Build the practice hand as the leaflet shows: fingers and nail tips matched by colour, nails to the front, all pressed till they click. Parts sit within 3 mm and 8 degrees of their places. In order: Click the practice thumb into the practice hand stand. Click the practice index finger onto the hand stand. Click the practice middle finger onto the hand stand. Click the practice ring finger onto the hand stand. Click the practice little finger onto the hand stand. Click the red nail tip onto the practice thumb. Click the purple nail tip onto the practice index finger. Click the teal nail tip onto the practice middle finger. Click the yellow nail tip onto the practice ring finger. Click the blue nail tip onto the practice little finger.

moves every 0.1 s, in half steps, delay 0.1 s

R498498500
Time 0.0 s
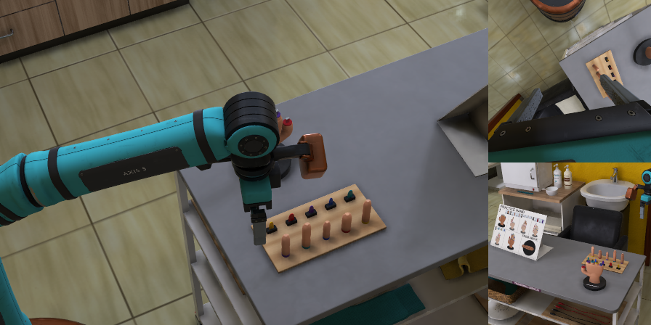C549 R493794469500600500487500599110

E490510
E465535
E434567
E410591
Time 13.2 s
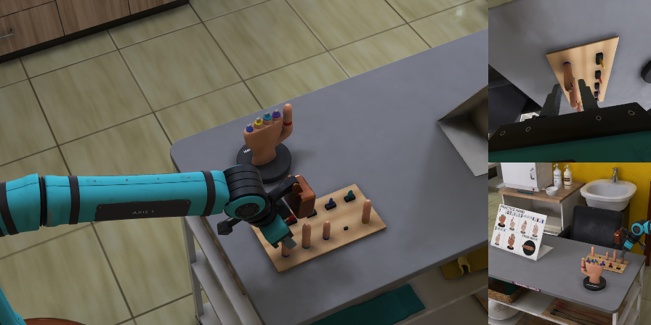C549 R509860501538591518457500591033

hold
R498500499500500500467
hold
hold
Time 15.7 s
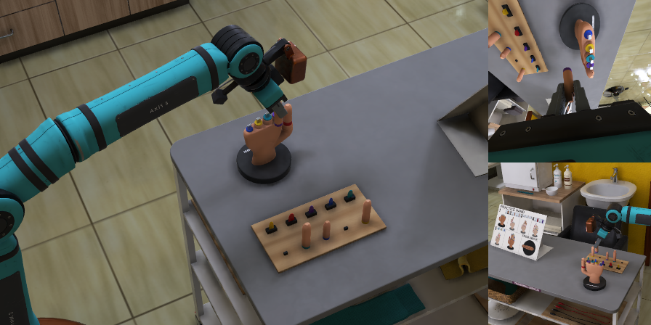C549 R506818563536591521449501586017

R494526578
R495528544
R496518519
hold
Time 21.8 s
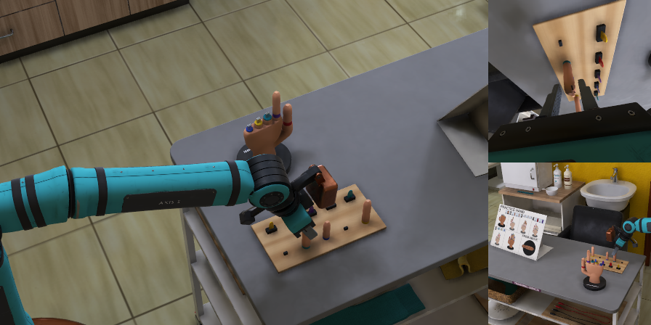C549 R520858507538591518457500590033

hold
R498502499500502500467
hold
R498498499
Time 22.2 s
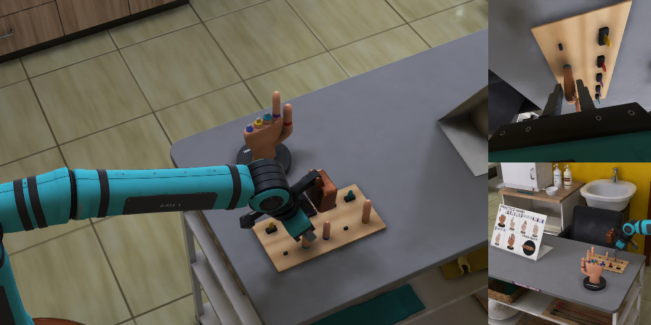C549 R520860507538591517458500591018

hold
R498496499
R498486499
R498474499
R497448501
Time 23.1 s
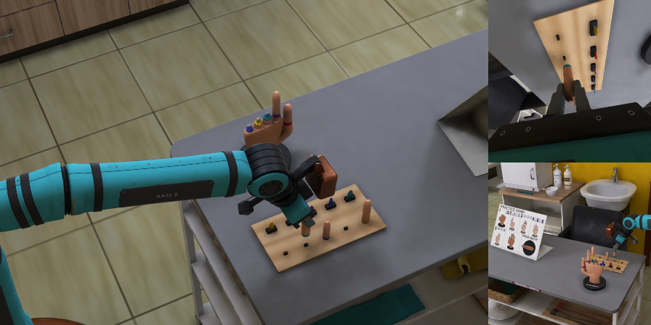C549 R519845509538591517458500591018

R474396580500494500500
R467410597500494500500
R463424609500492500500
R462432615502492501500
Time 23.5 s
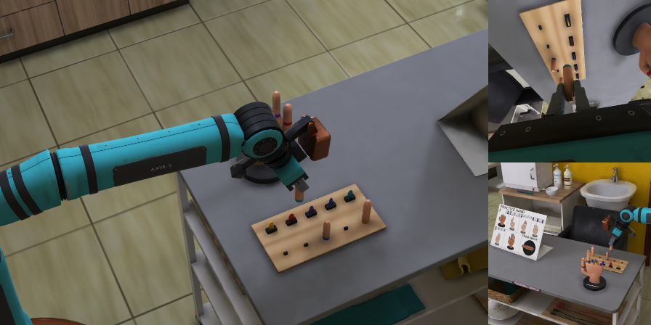C549 R515831523538591518455501589018

R461436619503492499500
R461436619503494499500
R462436620503494499500
R460438621502492501500
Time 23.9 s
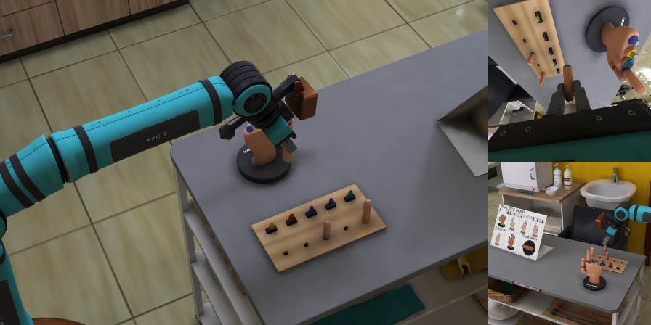C549 R509821542537591520452501588018

R461444622
R460458624500494500500
R460474622
R468504599
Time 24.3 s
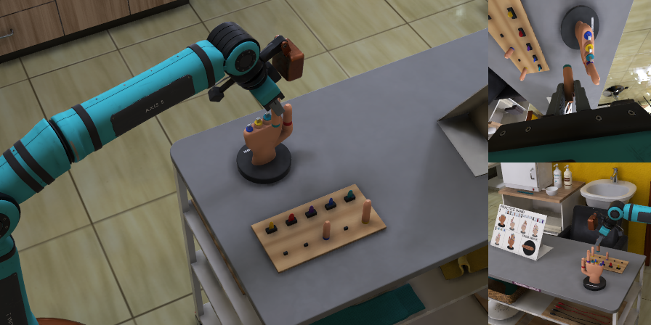C549 R503814561536591521449501586018

R476526569
R485528538
hold
hold
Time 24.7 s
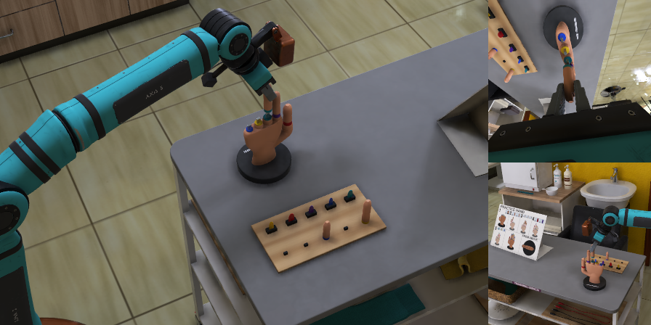C549 R501818570536591521449501586018

hold
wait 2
R498500496
R498504496
R499508497
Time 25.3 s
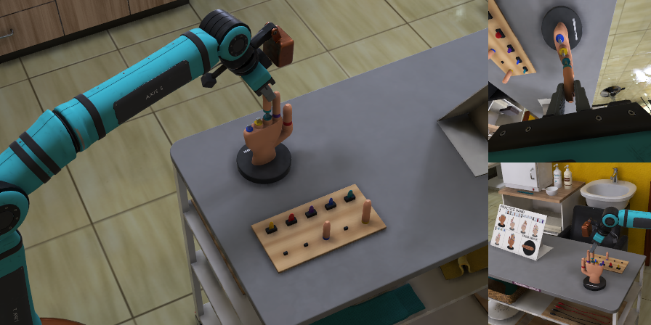C549 R501818570536591521449500586018

R499510497
R499512497
R499512497
R498512496
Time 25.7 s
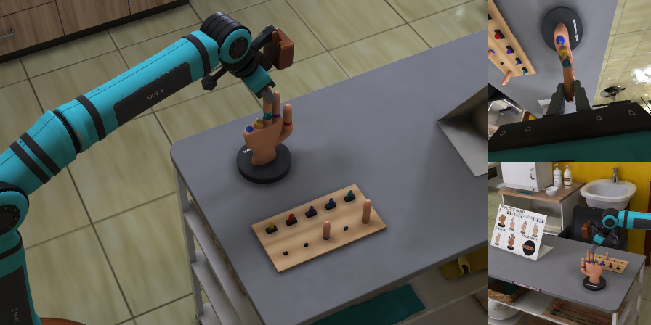C549 R501820570536591521449500586018

R497514498
R498514499
R498512499
R501512498
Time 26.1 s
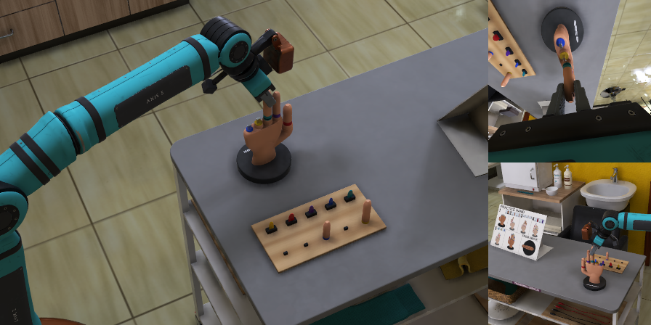C549 R501823570536591521449500586018

R501516498
R501518498
hold
R500518500
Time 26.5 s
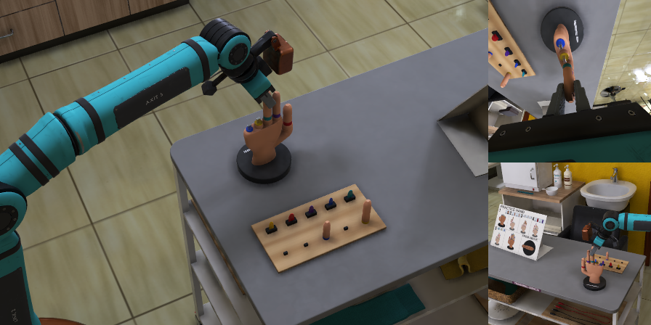C549 R501823570537590521449500586018

hold
hold
R498508499
R498500499499500502513
R497498498
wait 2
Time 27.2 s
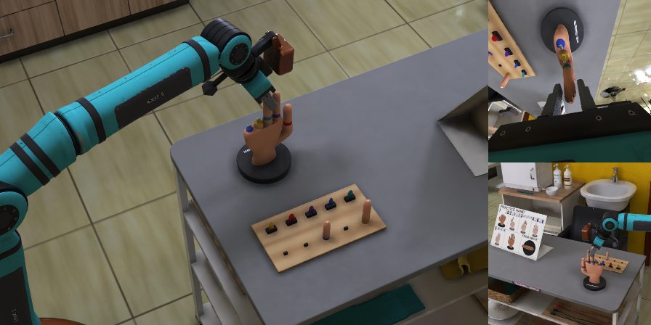C549 R501824571536591521449500586031

R498486496
R499462497
R500432496
R511414486
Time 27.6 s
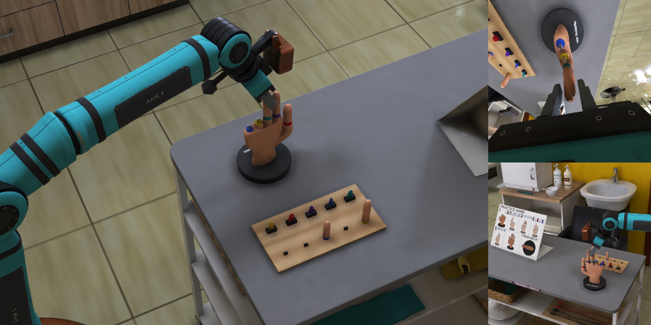C549 R501821570536591521449500586031

R525416473501502498500
R553460450
R574506430500504500500
R592542415500506500500
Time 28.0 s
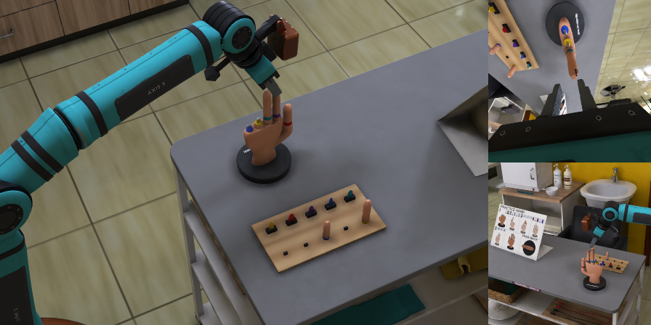C549 R506811566537591521450500586031

R597560408500506500500
R599564407501506498500
R598566406501506498500
R600566405501506498500
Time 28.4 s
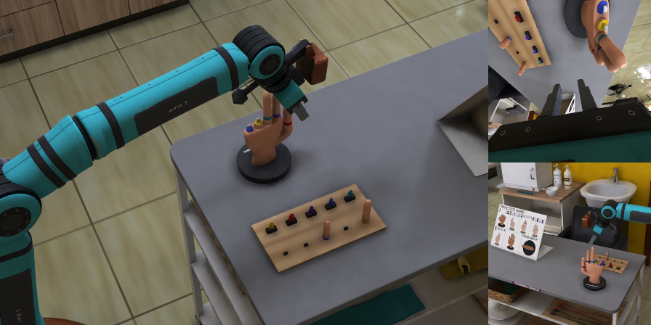C549 R521820552537591520452500588031

R600568404501506498500
R600568406501506498500
R599570405499506497500
R597574408499506497500
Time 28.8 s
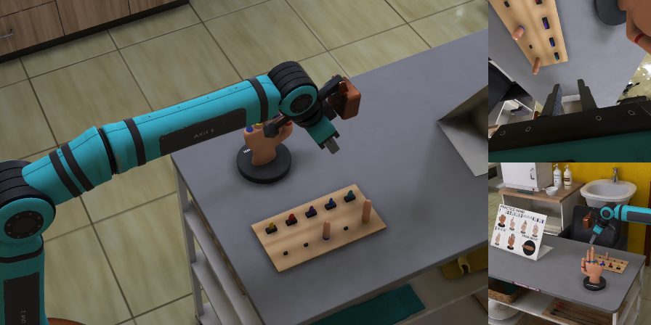C549 R537831538538590520455499589031

R590578413499506497500
R576580428
R555574446
R533552467
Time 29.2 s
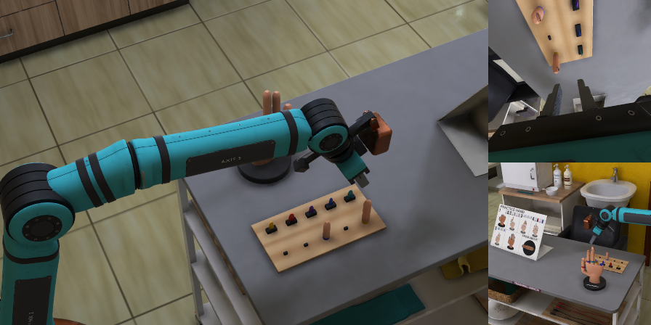C549 R551844525539590519457500590031

R515528483
hold
hold
hold
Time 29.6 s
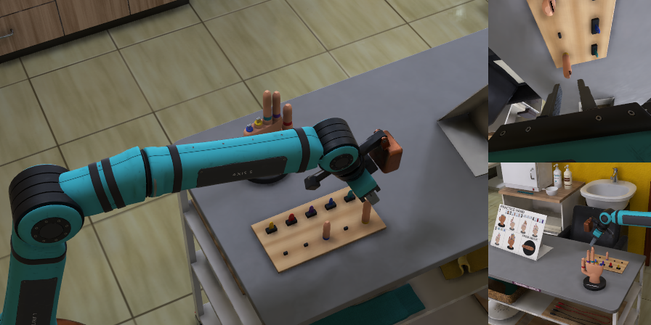C549 R554849522539590518457500590031

hold
R498526499
R498552499
R498570499
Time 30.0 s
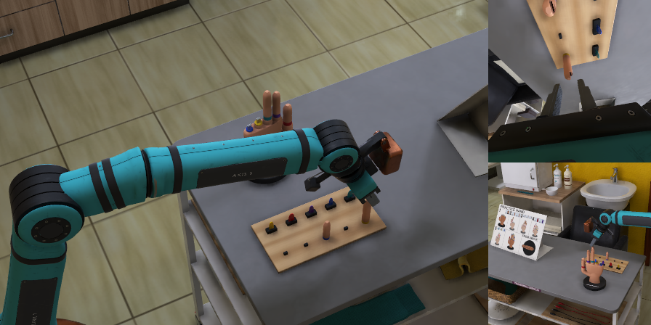C549 R554852522539590518458500591031

R498566499
R498546499
hold
hold
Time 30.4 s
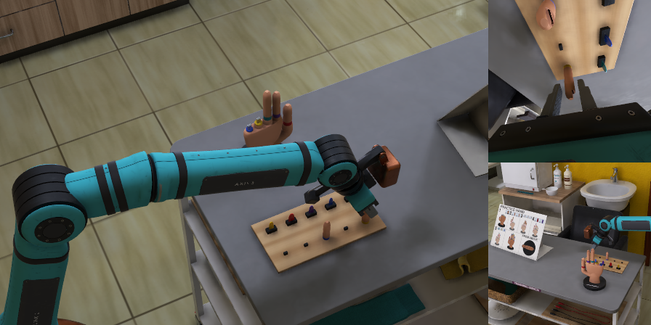C549 R554861522539590518458500591031

R498500499500500500469
hold
hold
hold
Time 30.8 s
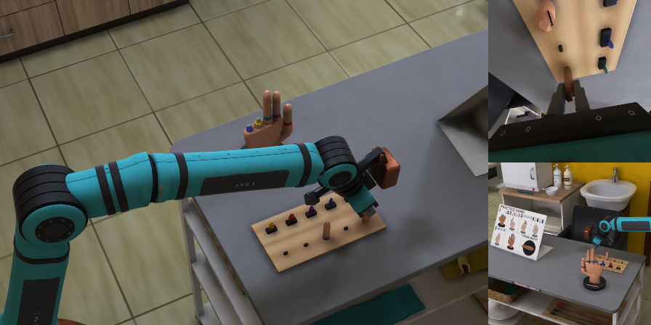C549 R554861522539590518458500591016

R498496499
R498486499
R496472498
R493442501
R487414505
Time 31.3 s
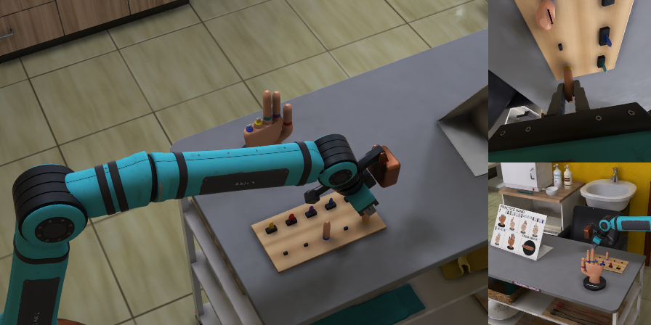C549 R554858523539590518458500591016

R469390514
R448380526500498500500
R421388540
R398402552500496500500
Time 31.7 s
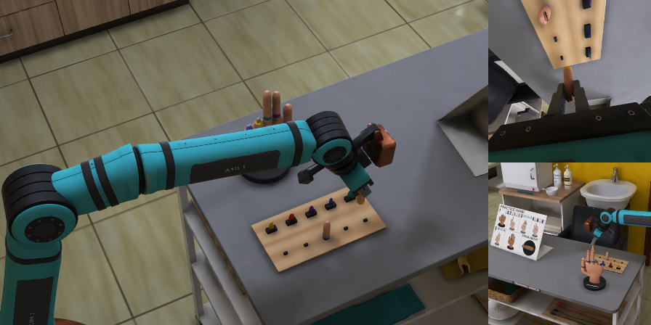C549 R547841526539590518457500590016

R383422559500494500500
R374434564
R372440566502494501500
R370444567502494501500
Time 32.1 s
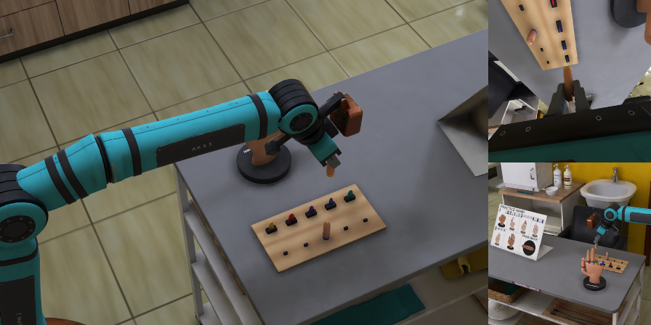C549 R529830536539590519455501589016

R368444565502492501500
R368444567
R370444567501494503500
R375446571499494502500
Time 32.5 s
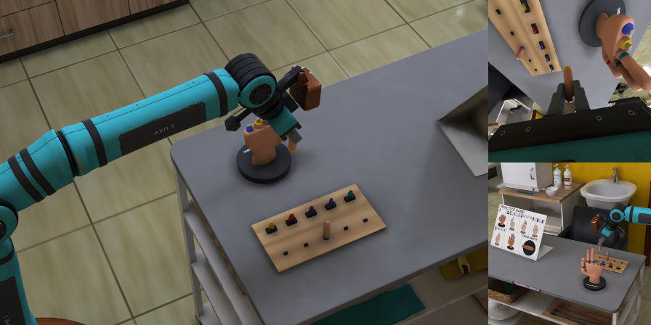C549 R509822547538590521452500588016

R397454587499494502500
R426468603502494501500
R461498597502496501500
R485524577
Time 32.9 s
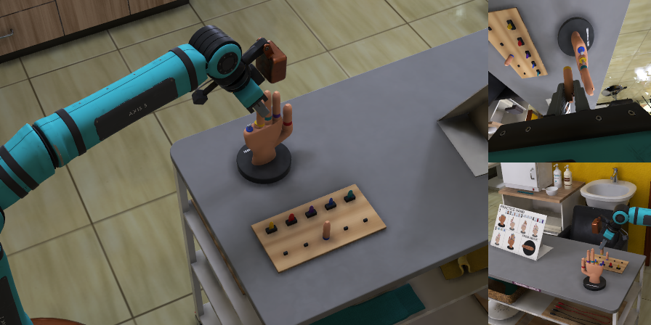C549 R496816561537590521449501586016

R498528547
hold
R499506506
hold
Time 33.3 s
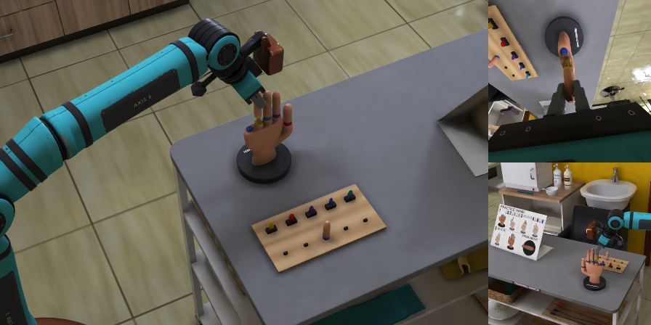C549 R495820567537590522449500586016

hold
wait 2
R499502497
R499506497
R499510497
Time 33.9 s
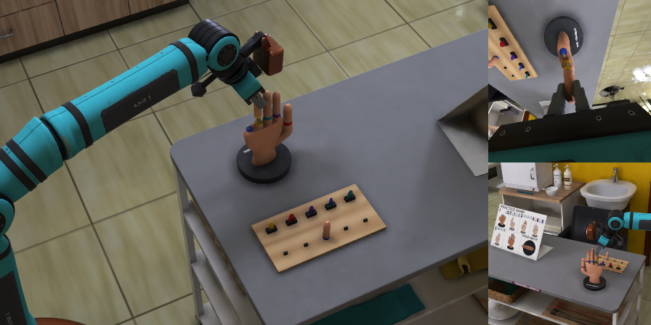C549 R495821567537590522449500586016

R499512497
R499512497
R499512497
R498512499
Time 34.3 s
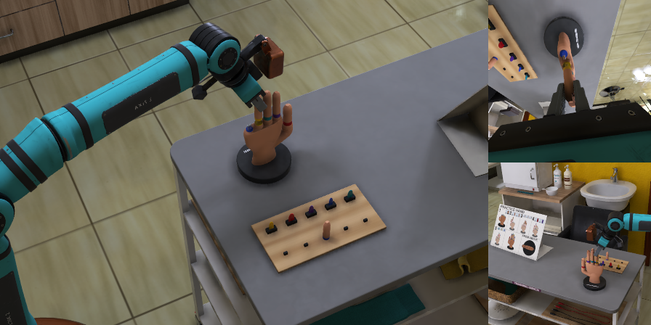C549 R496823567537590522449500586016

R498514499
R498514499
R499514497
R501512498
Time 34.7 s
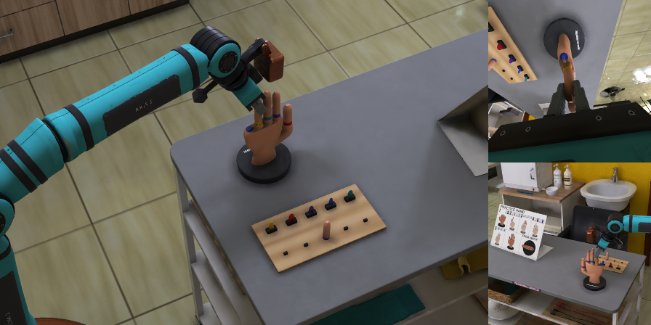C549 R496825567537590522449500586016

R501516498
R501518498
hold
hold
R500508500
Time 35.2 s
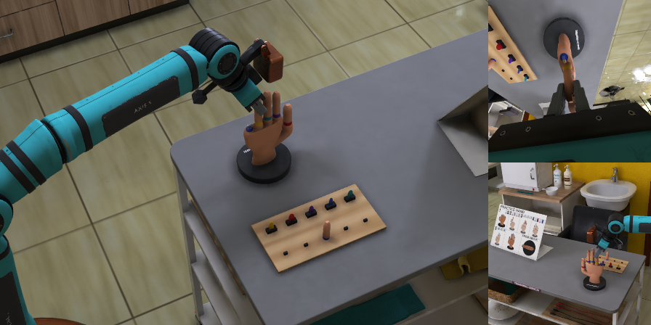C549 R496826567538590522449500586016

R498500499499500502513
R498498499
hold
hold
R496488495
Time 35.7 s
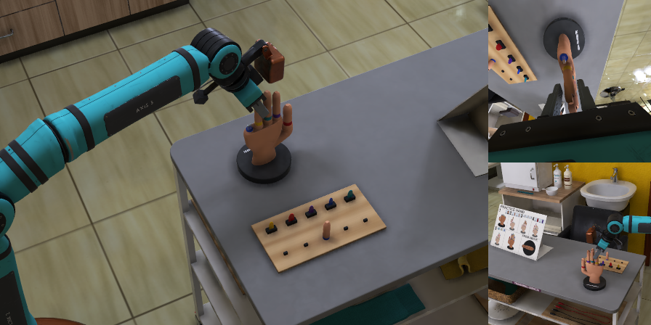C549 R496826567537590522449500586029

R498462496
R499434495
R505412487
R514414473500502500500
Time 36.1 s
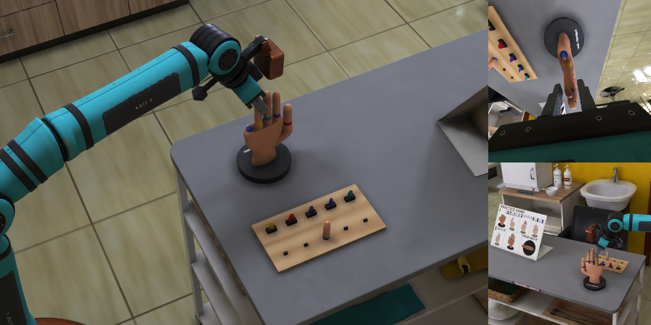C549 R496820567537590522449500586029

R532456447500504500500
R549504422500504500500
R560544401500506500500
R566562393500506500500
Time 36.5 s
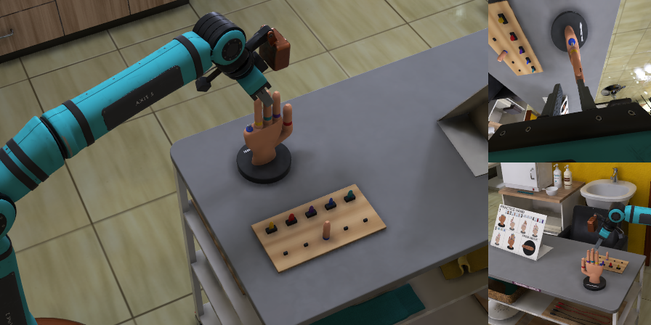C549 R501815559537590521450500587029

R567570391500506500500
R566572390500506500500
R567572391498506499500
R566572390498506499500
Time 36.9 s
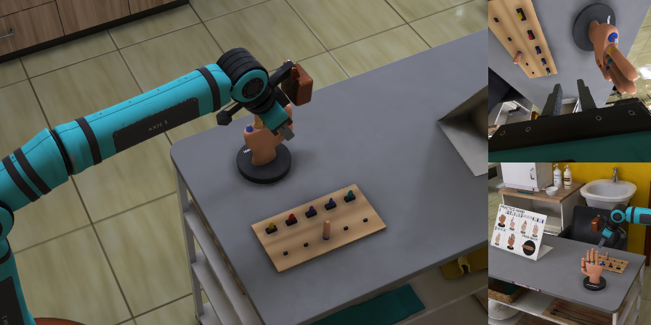C549 R512826543537590521453499588029

R567572391498506499500
R566572390498506499500
R563578393500506500500
R561582401500506500500
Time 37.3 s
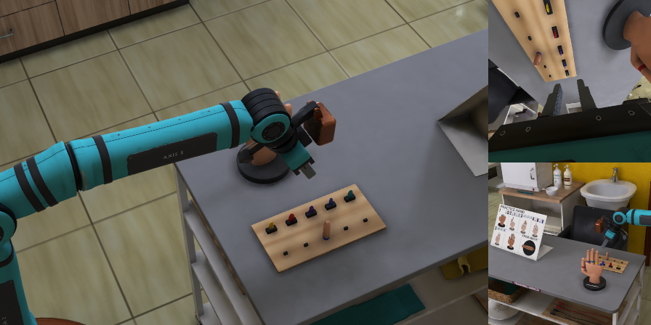C549 R523837526538591519456500590029

R549582417
R537574438
R520550463
R509526480
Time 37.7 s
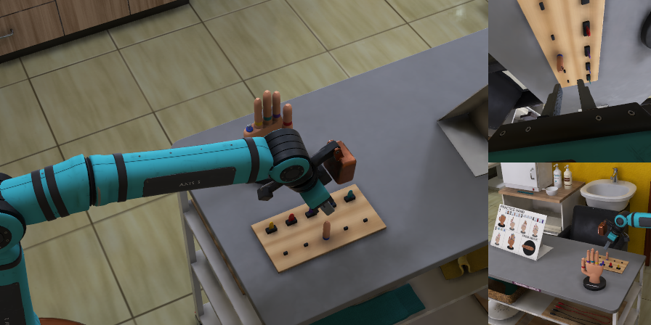C549 R530850513538591519457499591029

hold
hold
hold
hold
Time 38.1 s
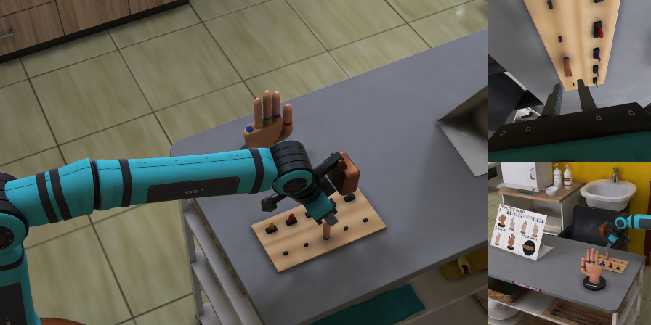C549 R531853512538591518458500591029

R498526499
R499554502
R499572502
R497568501
R498546499
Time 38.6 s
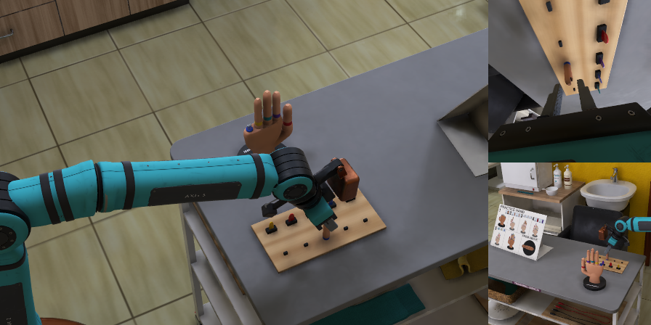C549 R532861512538591518458500591029

R496524498
hold
R498500499500500500471
hold
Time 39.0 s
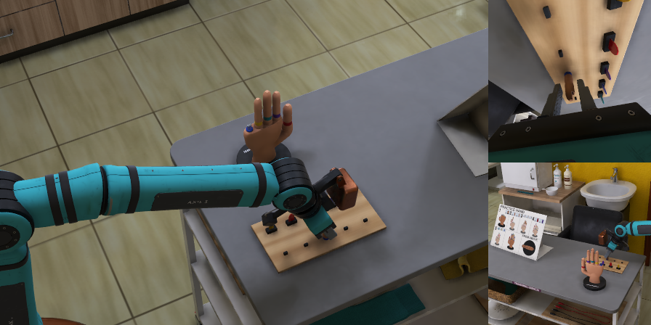C549 R531865512538591518458500591029

hold
hold
R498496499
R498486499
R498472499
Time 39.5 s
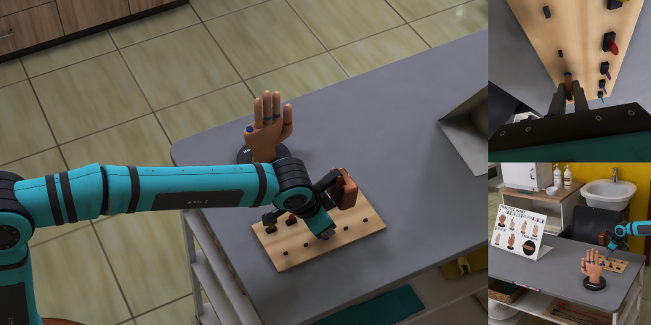C549 R531865512538591518458500591014

R495446502
R490424507
R476402518
R463390531500498500500
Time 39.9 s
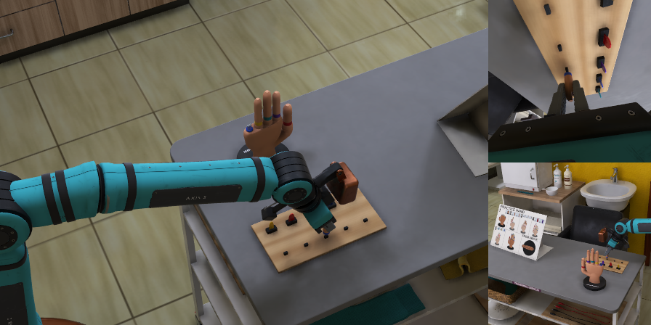C549 R531857513538591518458500591014

R444394549500496500500
R428404564500494500500
R414420574500494500500
R407432582500494500500
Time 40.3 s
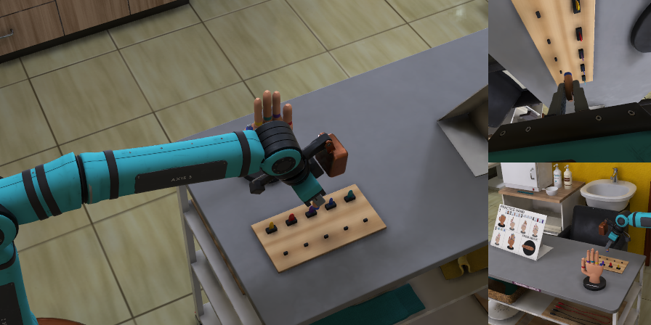C549 R522841520538591518456500590014

R402438585500494500500
R402442587502494501500
R400444586502494501500
R401444586502494501500
